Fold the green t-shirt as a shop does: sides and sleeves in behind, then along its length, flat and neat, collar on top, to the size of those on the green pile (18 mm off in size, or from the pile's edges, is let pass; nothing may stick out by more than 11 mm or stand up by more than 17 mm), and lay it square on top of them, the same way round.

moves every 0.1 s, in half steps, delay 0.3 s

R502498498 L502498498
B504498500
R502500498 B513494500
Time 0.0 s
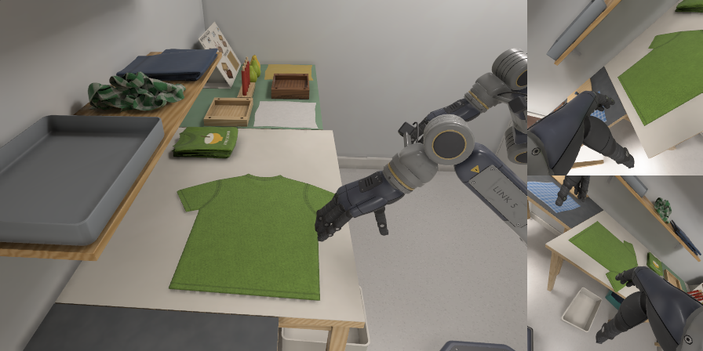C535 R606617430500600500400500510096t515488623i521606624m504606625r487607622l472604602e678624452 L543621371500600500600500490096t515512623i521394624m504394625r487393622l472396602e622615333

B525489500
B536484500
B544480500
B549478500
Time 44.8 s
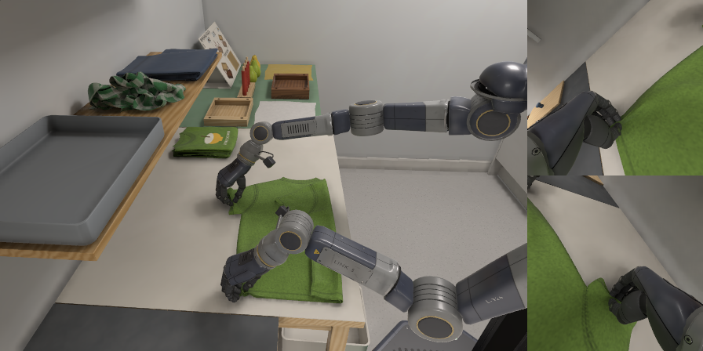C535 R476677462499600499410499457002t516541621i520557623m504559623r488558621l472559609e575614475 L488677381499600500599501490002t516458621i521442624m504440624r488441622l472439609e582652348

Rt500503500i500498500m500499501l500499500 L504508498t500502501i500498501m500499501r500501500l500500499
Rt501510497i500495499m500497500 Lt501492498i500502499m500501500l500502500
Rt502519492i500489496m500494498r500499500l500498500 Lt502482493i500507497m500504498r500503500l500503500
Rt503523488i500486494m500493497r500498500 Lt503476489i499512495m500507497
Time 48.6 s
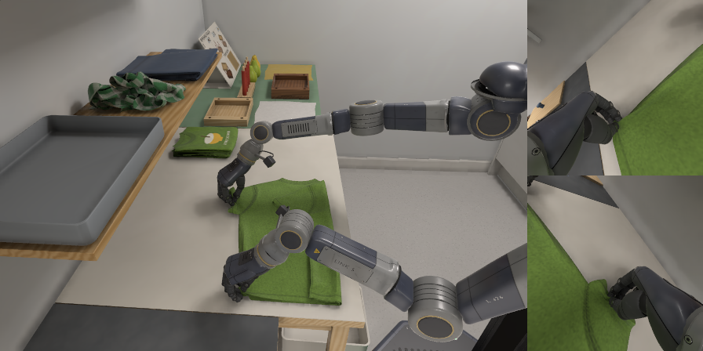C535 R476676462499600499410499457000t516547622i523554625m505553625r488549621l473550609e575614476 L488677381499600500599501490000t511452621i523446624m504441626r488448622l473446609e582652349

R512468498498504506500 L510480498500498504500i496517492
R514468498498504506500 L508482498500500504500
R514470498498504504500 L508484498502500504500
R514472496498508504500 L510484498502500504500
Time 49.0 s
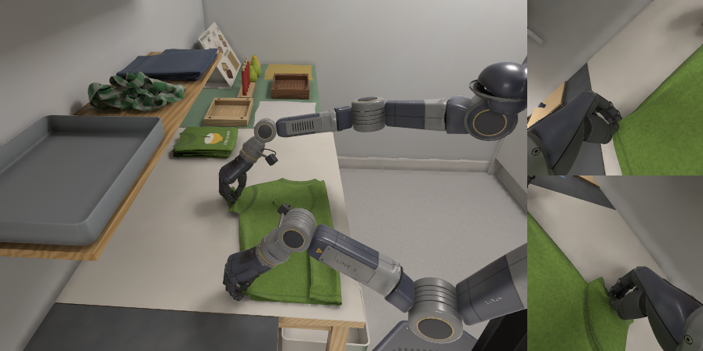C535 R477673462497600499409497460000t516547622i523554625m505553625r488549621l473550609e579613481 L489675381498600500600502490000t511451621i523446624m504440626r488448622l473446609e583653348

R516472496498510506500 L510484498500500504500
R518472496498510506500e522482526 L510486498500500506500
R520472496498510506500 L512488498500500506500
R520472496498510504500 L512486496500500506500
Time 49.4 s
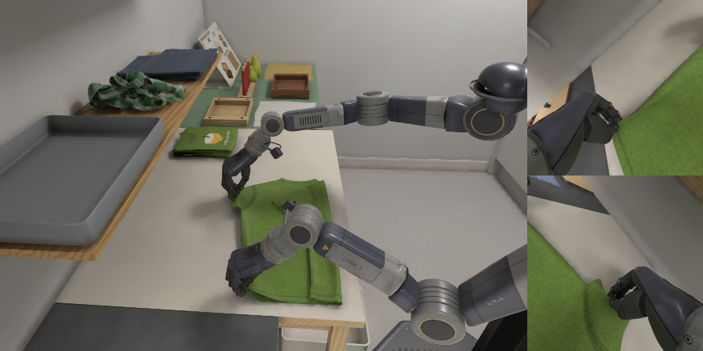C535 R480667462493600498407493464000t516546622i523554625m505553625r488549621l473550609e583611487 L490671381495600501599505491000t511451621i522446625m504440626r488449622l473446609e584654348

R522472496498510504500 L510486496502500506500
R522474496500510506500 L510490498502500504500
R524476496500510506500 L512490498500500504500
R524476496498510504500 L514488498500500506500
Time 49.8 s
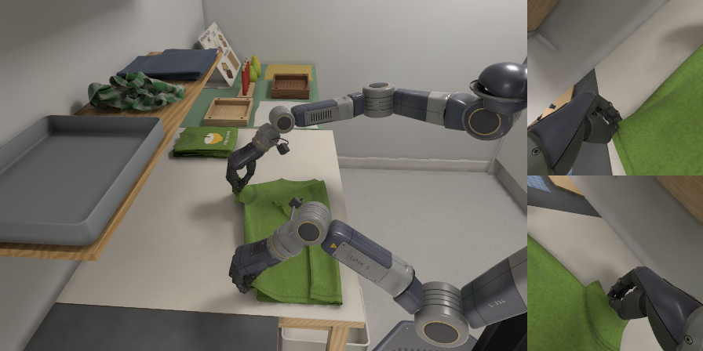C535 R483661462489599497405489471000t516546622i523554625m505553625r488549621l473550609e588607494 L492668381491600501599509491000t511451621i522446625m504440626r488449622l473446609e586656348

R524478496498510504500 L514490496500500506500
R524482496498510506500 L512492496502500506500
R524484494500510506500e520484514 L512492496502500506500
R526486494500512504500e516480512 L512494496500500506500
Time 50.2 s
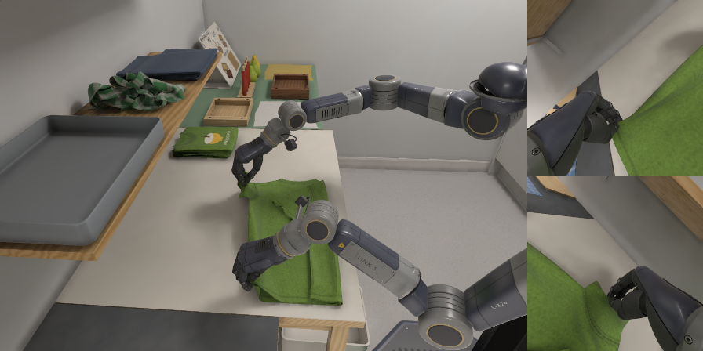C535 R488656461485599497404485479000t516546622i523554625m505553625r488549621l473550609e593603498 L494666381487599501599513491000t511451621i522446625m504440626r488449622l473446609e588657347

R526486494500512504500 L512492498500500506500
R528486494500512504500 L514494498502500506500
R528486496500512506500 L514492496502500506500
R530486494500512506500 L514494496500500506500
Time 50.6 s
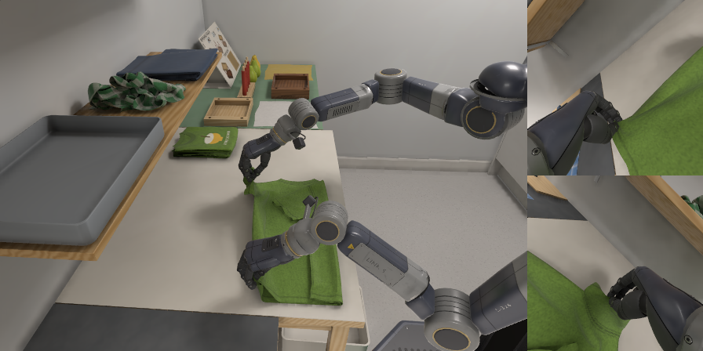C535 R493652461481598498403481487000t516546622i523554625m505553624r488549621l473550609e598600502 L496665380482598502598518491000t511451621i522446625m504440626r488449622l473446609e591659346

R530488494500514506500 L514494496500500506500
R530490494500514506500e514504506 L514496496500500506500
R532492494500512504500 L514496496500500506500
R534492494500512504500 L514496498502500506500
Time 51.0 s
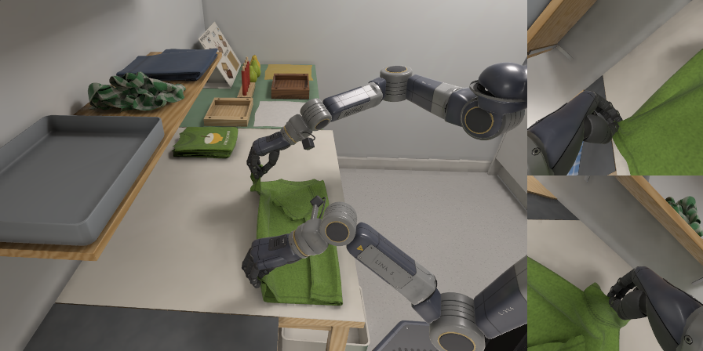C535 R498649460477597499403477496000t516547622i523554625m505553624r488549621l473550609e603599504 L499663380478598502597522491000t511451621i522446625m504440626r488449622l473446609e594661345

R532494496500512504500 L514496498502500506500
R530494496500510504500 L514496496
R526496496500508504500 L512498496500500504500
R520496496500508502500
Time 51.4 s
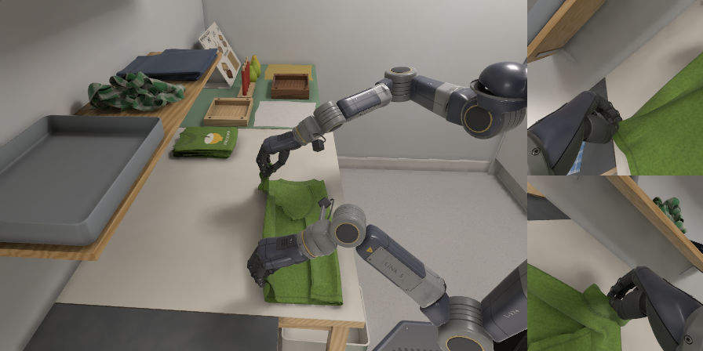C535 R505648460473596502404473505000t516547622i523555626m505553624r488549621l473550609e607601506 L501662380474596503596527491000t511451621i522446625m504440626r488449622l473446609e598663344

R514498496502506502500 L506500498500500502500
hold
R502498498500500500500
hold
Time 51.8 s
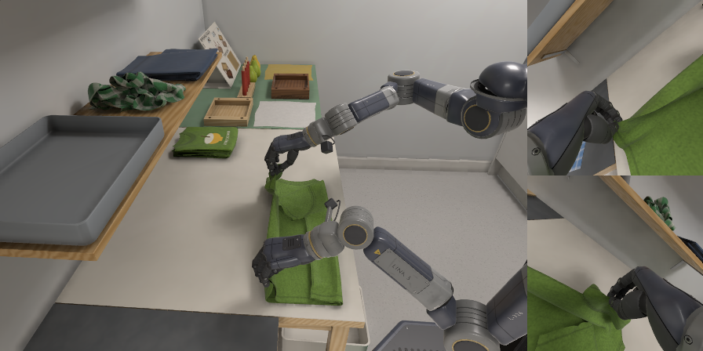C535 R510647459470595504405470513000t516547622i523555626m505553624r488549621l473550609e610604507 L503662380471596503595529491000t511451621i522446625m504440626r488449622l473446609e600664343

R502498498
hold
hold
hold
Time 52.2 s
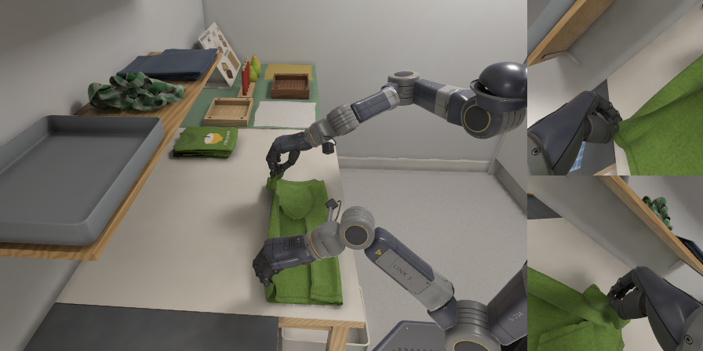C535 R511647459470595504406470513000t516547622i523555626m505553624r488549621l473550609e610604507 L504662380470595503595530491000t511451621i522446625m504440626r488449622l473446609e601664343

R502500496
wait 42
R506498498500502502500e500498500
R512500496500504502500e502504500 L504500496500500502500
R518504496502508502500e502510500 L508500496502500504500
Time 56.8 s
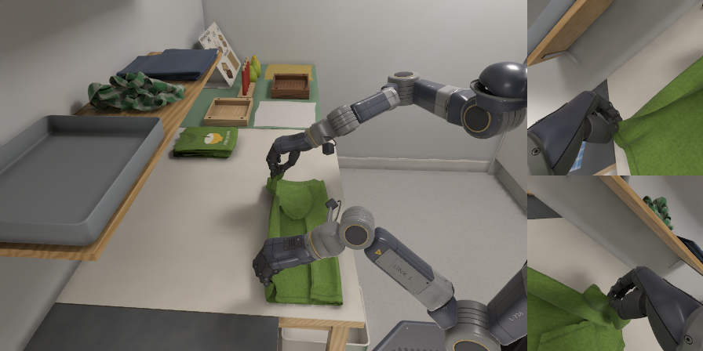C535 R511647459470595504406470513000t516547622i523555626m505553624r488549621l473550609e610605507 L504662380470595503595530491000t511451621i522446625m504440626r488449622l473446609e601664343

R520508496502510504500e502518498 L510502496502500506500
R524510494502512504500e502520498 L510504496500500506500
R526510494502514506500e502524496 L510504496500500506500
R524512494502514506500 L510504496
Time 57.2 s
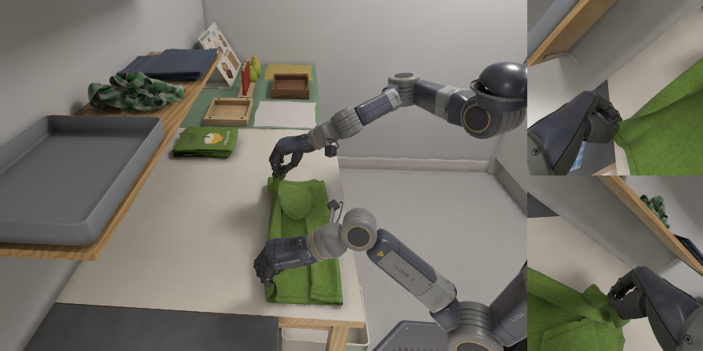C535 R513648459469595506407468516000t516547622i523555626m505553624r488549621l473550609e611606507 L504662380469595503594532491000t511451621i522446625m504440626r488449622l473446609e602665342

R524514494502514506500 L510504496502498506500
R522514494502514504500i496478489 L510506496500498506500
R522514494502514504500 L508508496500500506500
R520516494502514504500 L508506496502500506500
